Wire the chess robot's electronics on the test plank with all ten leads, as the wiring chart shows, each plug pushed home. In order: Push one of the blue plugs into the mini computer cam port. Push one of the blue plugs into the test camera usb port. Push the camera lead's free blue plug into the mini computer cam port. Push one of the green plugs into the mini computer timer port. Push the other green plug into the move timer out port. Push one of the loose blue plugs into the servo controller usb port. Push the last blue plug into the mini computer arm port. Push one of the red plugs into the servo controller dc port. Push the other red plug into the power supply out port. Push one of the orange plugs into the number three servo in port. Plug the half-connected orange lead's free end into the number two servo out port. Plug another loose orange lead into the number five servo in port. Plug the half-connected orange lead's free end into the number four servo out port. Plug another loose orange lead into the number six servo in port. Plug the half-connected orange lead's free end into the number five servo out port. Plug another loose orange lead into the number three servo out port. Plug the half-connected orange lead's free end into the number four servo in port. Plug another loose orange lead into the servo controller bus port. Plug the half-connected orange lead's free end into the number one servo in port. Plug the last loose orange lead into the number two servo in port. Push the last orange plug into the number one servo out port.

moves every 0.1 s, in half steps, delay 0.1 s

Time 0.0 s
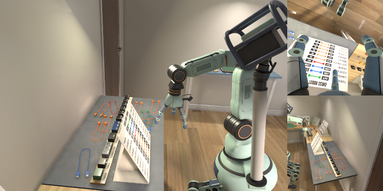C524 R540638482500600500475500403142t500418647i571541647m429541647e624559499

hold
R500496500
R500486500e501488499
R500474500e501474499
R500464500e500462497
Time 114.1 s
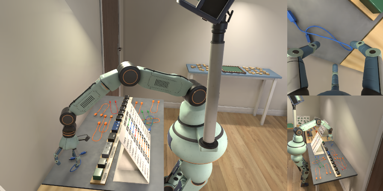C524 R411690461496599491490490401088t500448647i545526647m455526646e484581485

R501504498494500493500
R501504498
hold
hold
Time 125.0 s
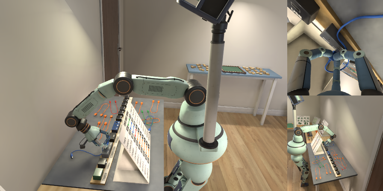C524 R452694501571570502480518596006t500484634i503502628m491511634e477599502

hold
R501502498
R501504498
hold
R500504500
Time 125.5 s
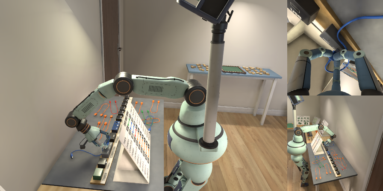C524 R452695500571570502480518596006t500484634i503502628m491511634e477599502

hold
hold
Rt500507496i500500501m506490494
Rt500508495i499499500m507490493
Ri498499499m508489492
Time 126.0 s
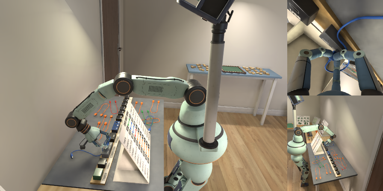C524 R452695500571570502480518596006t500484634i503502628m491511634e477599502

R496500501498500500500
R494500501496500501500
R494502501492500500500
R494502501488500501500i500500501m507490493
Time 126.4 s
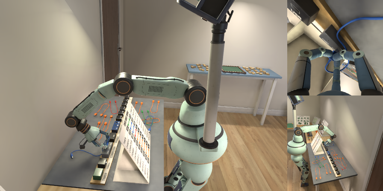C524 R452695500571570500480521596005t500484634i502501627m491511634e477600503

R494502501482500502500
R494502501478500503500m508489492
R496502501478500503500
R498502499478500503500
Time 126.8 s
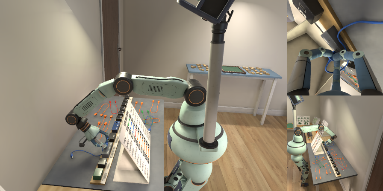C524 R451695501570571490479534592005t500484634i502501628m491511634e477600507

R498502499486500501500
hold
hold
R499502496
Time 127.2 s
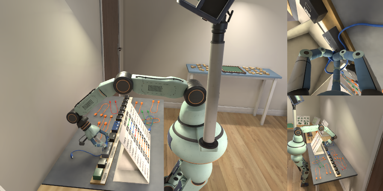C524 R451695501569570485479539589005t500485634i502501628m491511634e477600508

R499502494
hold
R499502494
R498502492
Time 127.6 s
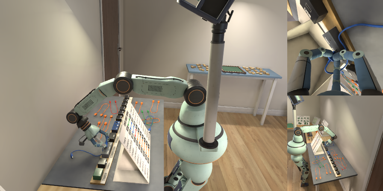C524 R450695500569570485479539589005t500485634i502501628m491512635e477600508

R498504492
hold
hold
R499502494504500499500
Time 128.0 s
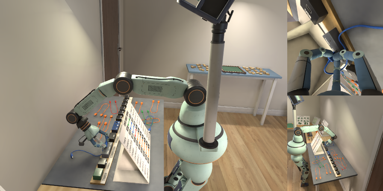C524 R450695500569570485479539589006t500485633i502501628m490512635e477601508

R499502494510500500500
R499502494514500499500
R499502496514500499500
R500502498514500499500
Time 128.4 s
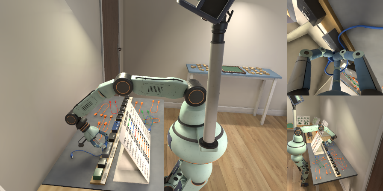C524 R450695499570571491479532592005t500485633i502501628m491512634e477601505

R500504498514500497500
R500504498510500498500
hold
hold
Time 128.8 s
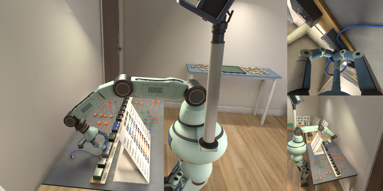C524 R450695499571570496480526594005t500485633i502501628m491512634e477602504

R500500498m508489493
R500498500t500507497i501500501m507490494
Rt500506497i502501502m505490495
R501496504m504491495
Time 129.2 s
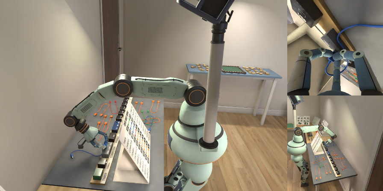C524 R450695499571570496480526594005t500485634i503501629m492512634e477602504

hold
R501500504i501501501
R503500503t500505497m503491496
R503500503
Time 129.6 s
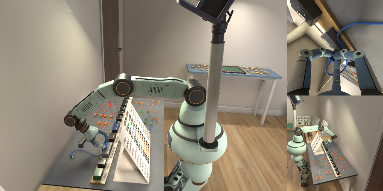C524 R450695500571570496480526594006t500485634i504502630m492512634e477601504

hold
hold
hold
R500500502504500499500
R500500502508500500500
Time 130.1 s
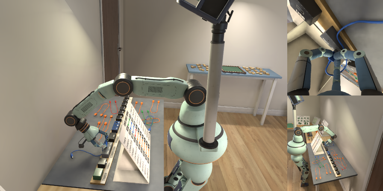C524 R450695501571570497480525595006t500485634i504502630m492511634e477601504

R500500502512500499500
R500500500512500497500
R500502500
R502504500
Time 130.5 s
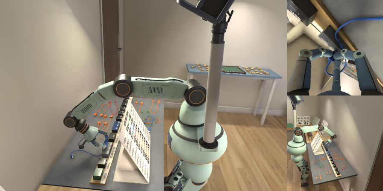C524 R451695501572569502480518596006t500485634i504502630m492511634e477602503

R500504502
R500504500
hold
hold
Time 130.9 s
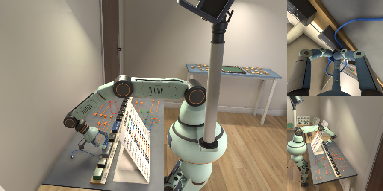C524 R451695501572569502480518596007t500485634i504502630m492511634e477603503

hold
hold
hold
hold
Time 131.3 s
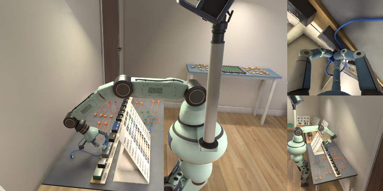C524 R451695501572569502480518596006t500485634i504502630m492511634e477603503

R500500500
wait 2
R500500498
hold
R500502498
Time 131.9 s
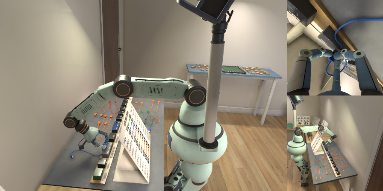C524 R451695501572569502480518596007t500485634i504502630m492511635e477603503

hold
R500504500
hold
hold
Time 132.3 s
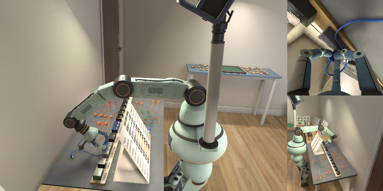C524 R450695501572569502480518596007t500485634i504502630m492511635e477603503

hold
hold
hold
R500500500
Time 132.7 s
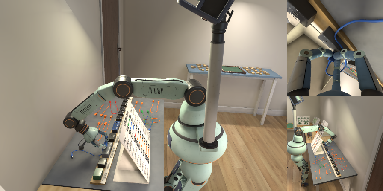C524 R450695501572569502480518596007t500485634i504502630m492511635e477603503

hold
R498498500
hold
R498502500
hold
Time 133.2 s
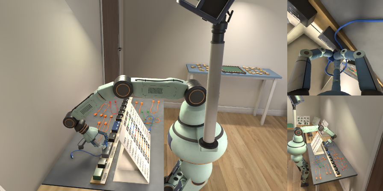C524 R450695501572569502480518596006t500484634i504502630m492511634e477604503

R500504500
hold
hold
R500502502498500500500i501501501m503492496
R500502502496500501500t500504497i503502501m501493496
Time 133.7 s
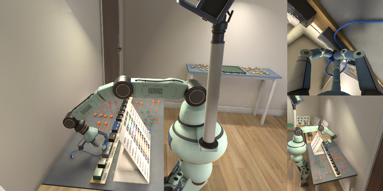C524 R450696501572569502480518596006t500484634i504502630m492511634e477604503

R500502500492500502500t500501498i507504502m497496498
R500502500488500501500t500499498i509506502m495499498
R500502500486500501500m495499499
R500502500486500501500i505503501m495499499
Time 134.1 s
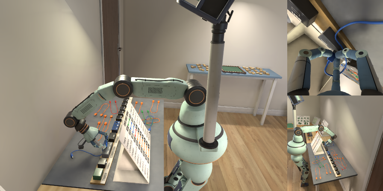C524 R450696501572570497480525595014t500483633i511506632m489510633e477603505

R500500500490500500500m496498499
hold
R500500500498500500500m498498500
Rm499498500
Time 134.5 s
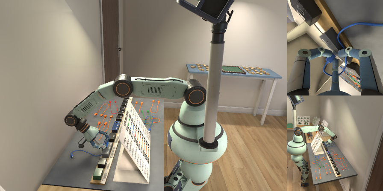C524 R450696500571570493480530593019t500483632i514508633m484509632e477603506

hold
Rm500498500
Rm501498500
hold
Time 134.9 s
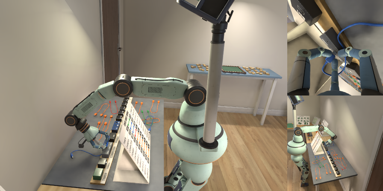C524 R450696500571570492480531593019t500483633i515508633m483508633e477603506

hold
Rt500501500m502499499
hold
Rm502499499
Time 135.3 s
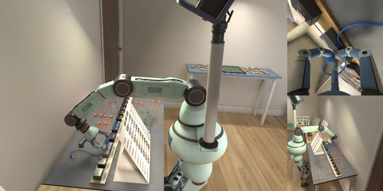C524 R450696500571570492480531593019t500482633i515508633m484508633e477603506

Rt500502499m502499499
Rm502499499
Rm502499499
hold
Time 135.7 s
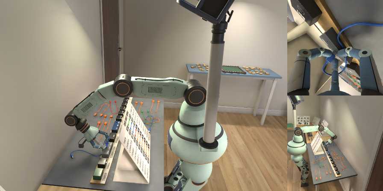C524 R450696500571570492480531593019t500483633i515508633m485509633e477603506

Rt500502499m502498499
hold
hold
R500500502504500499500
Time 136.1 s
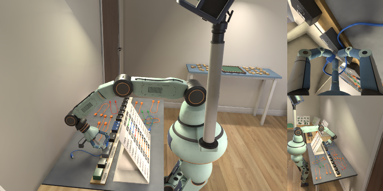C524 R450696500571570492480531593018t500483633i515508633m485509633e477603506

R502500501510500498500
R504500499514500497500m502497499
R504500499514500499500
Rt500502498m502497498
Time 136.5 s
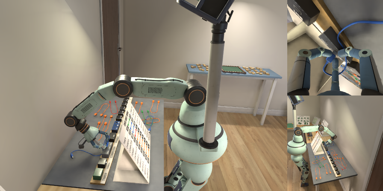C524 R450696501572569498480524595018t500483633i515508632m485509633e477603504

R502500500504500499500
Rt500503498
hold
Rt500502499i496499500m501498499
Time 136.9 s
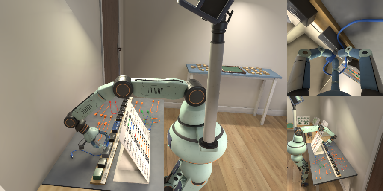C524 R451696501572569499480521596018t500483633i515508632m486509633e477604503

Rt500501500m500499500
R502500501i496498501
Rt500500499i496498501
Ri496498501
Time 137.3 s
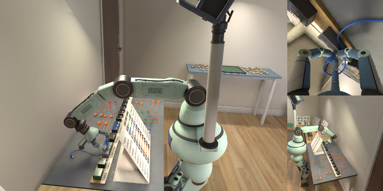C524 R451696501572569499480521596015t500483633i511506632m485509633e477603504

Ri496497500
Ri496497500
Rt500500501i495497500
Ri495497500
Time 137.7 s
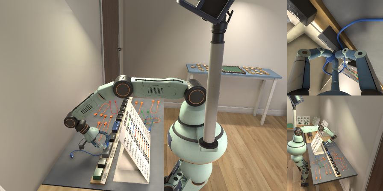C524 R451696501572569499480521596012t500482632i506503633m485509633e477603504

Ri495497500
Rt500502499i498499498m502499499
Rt500504498i498499497m504498498
Rt500504498i498499497m504498498
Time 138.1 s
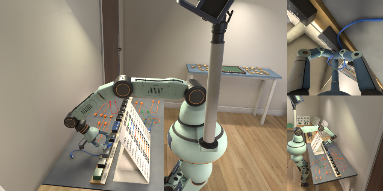C524 R451696501572569499480521596007t500483633i502501632m486508633e477603504

Rt500504500i499499501m502498500
Rt500504501m503498501
Rt500504501i502502502m503498501
Rt500505500m504498500
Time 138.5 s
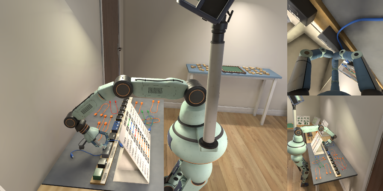C524 R451696501572569499480521596002t500487633i501501633m489506633e477603504

Rt500506500i502501500m505497500
Rt500506499m505497499
Rt500506499m506497499
Rt500507498i496497499m506496498
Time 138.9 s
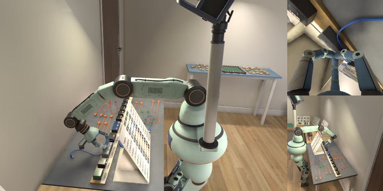C524 R451696501572569499480521596000t500492634i504504634m491505634e477603504

R502500500t500507498m507496498
R502500500502500500500t500507498m507496498
R502500500504500499500t500505497i498497497m506497497
Rt500506495i494495495m508496494
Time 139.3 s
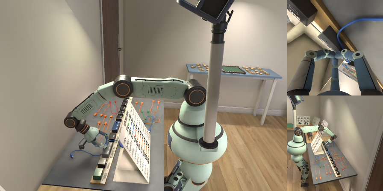C524 R451696501572569500480520596000t500493636i504504636m492504636e477603503

Rt500507495i493494494m509495493
Rt500507495
hold
R500502500m508496494
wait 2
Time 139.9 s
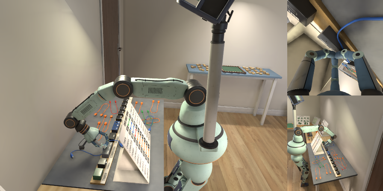C524 R451696501573569501480520596000t500494635i504504635m492504636e477603503

hold
hold
hold
hold
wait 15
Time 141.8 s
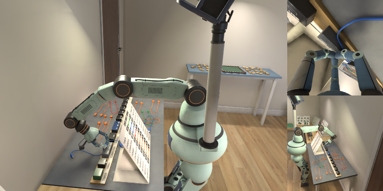C524 R451696501573569501480520596000t500494635i504504635m492504636e477603503

hold
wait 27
R496490501
R490476500t500504496i496496496m505498495
R480456501t500494498i506501497m497502496
